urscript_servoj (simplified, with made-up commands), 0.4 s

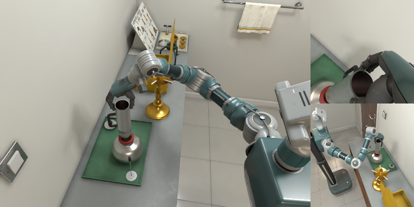R joints 80 58 -48 101 -110 93 -151, 568 -268 352, 0 0 -100, 100 10 0, 52, tips 14 13 124, 24 79 125, 6 80 125, -10 43 56, -22 42 51. Torso joints 705. Base. Camera 410 342 992, 3 -71 -71, -100 -7 3
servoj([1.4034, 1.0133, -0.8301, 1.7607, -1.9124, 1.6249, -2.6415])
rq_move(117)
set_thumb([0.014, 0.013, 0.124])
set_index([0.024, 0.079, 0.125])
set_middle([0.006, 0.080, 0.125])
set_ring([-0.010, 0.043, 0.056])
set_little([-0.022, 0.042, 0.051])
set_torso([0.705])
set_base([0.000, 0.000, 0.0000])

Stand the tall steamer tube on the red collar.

servoj([1.3906, 1.0219, -0.8311, 1.7715, -1.9139, 1.6156, -2.6360])
rq_move(157)
set_thumb([0.018, 0.049, 0.115])
set_index([0.022, 0.060, 0.122])
set_middle([0.006, 0.061, 0.120])
set_ring([-0.010, 0.044, 0.055])
set_little([-0.021, 0.041, 0.051])
set_base([0.000, 0.000, 0.0003])
